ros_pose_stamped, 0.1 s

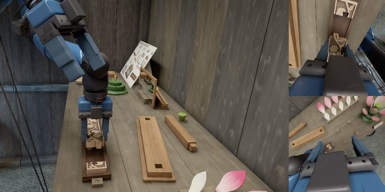R 440 -280 329, 56 -10 -82, -17 -98 0, 94. L 416 -76 70, 0 1 -100, -96 -28 0, 51. Base. Camera 543 -712 423, 2 95 -31, 100 0 8
right_pose: {position: {x: 0.4395, y: -0.2802, z: 0.3289}, orientation: {x: 0.951, y: -0.084, z: 0.297, w: 0.026}}
right_gripper: {position: 0.0940}
left_pose: {position: {x: 0.4160, y: -0.0758, z: 0.0696}, orientation: {x: -0.800, y: 0.600, z: 0.002, w: 0.003}}
left_gripper: {position: 0.0508}
base: {forward: 0.0000, left: 0.0000, turn_left: 0.000}

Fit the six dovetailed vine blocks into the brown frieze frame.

right_pose: {position: {x: 0.4391, y: -0.2793, z: 0.3293}, orientation: {x: 0.951, y: -0.083, z: 0.298, w: 0.026}}
left_pose: {position: {x: 0.4163, y: -0.0782, z: 0.0637}, orientation: {x: -0.794, y: 0.608, z: 0.000, w: 0.000}}
left_gripper: {position: 0.0411}
base: {forward: -0.0001, left: 0.0001, turn_left: 0.000}
